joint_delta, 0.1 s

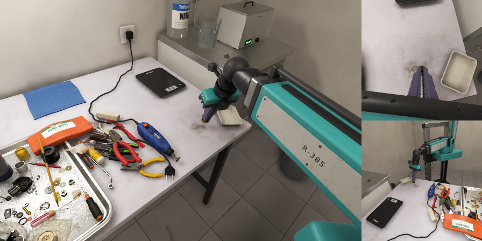R joints 65 88 13 0 -69 0, 313 -560 54, 14 -29 -95, -90 -43 0, 6. Torso joints 559. Camera 427 55 588, -2 -73 -68, -99 -6 9

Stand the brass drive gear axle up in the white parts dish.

R537520506499481503494
